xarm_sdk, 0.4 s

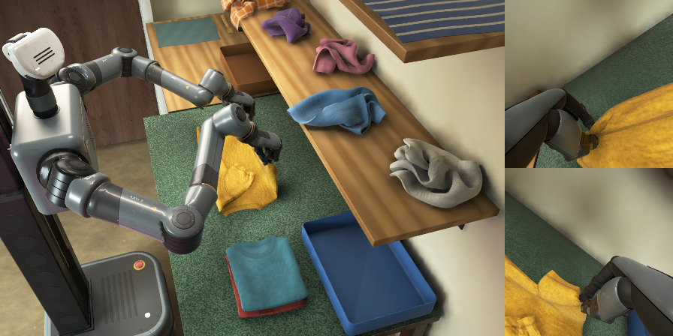R 624 -99 119, 3 0 -100, 100 -7 3, 0, tips 15 40 123, 24 51 125, 6 45 63, -14 43 56. L 644 212 43, 1 0 -100, -98 -19 -1, 0, tips 17 -36 122, 24 -53 123, 6 -45 63, -14 -43 57. Base. Camera 275 -1099 1070, 21 70 -68, 95 -30 -2
right.set_servo_cartesian([623.6, -99.0, 119.4, 178.5, -0.2, 86.3])
right.set_gripper_position(0)
right.move_thumb(14.6, 40.1, 123.4)
right.move_index(23.8, 51.3, 125.2)
right.move_middle(5.6, 45.1, 63.2)
right.move_ring(-13.6, 43.2, 56.2)
left.set_servo_cartesian([643.7, 211.7, 43.5, -179.2, 0.0, -79.0])
left.set_gripper_position(0)
left.move_thumb(17.0, -36.4, 122.3)
left.move_index(24.1, -53.1, 123.0)
left.move_middle(5.6, -44.9, 63.3)
left.move_ring(-13.5, -42.7, 56.6)
base.move(0.0, 0.0, 0.0)

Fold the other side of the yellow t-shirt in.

right.set_servo_cartesian([623.3, -99.0, 119.6, 178.5, -0.2, 86.3])
right.move_thumb(17.7, 51.8, 119.4)
right.move_index(22.9, 39.3, 120.3)
right.move_middle(5.6, 44.9, 63.8)
right.move_ring(-13.4, 43.3, 56.2)
left.set_servo_cartesian([641.7, 217.9, 49.7, -179.2, 0.0, -81.5])
left.move_thumb(18.0, -42.7, 120.3)
left.move_index(24.0, -47.0, 120.4)
left.move_middle(5.6, -45.1, 63.9)
left.move_ring(-13.4, -42.3, 56.9)
base.move(0.1, 0.0, 0.0)
